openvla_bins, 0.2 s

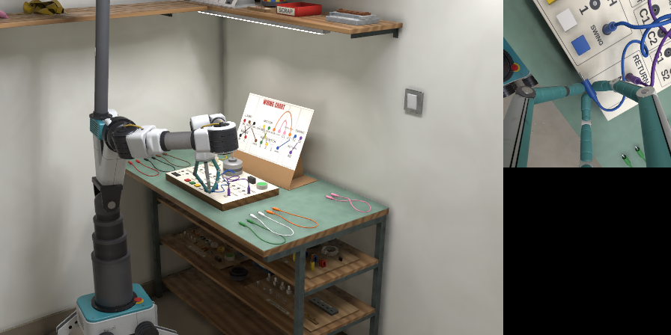R -174 94 2822, 11 90 41, 92 7 -39, 10, tips 0 -10 198, 13 7 199, -9 3 198. Base. Camera 1935, 0 -94 -34

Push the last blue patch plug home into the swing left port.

127 136 131 142 125 135 0 128 127 129 130 129 129 126 130 129 128 128 128
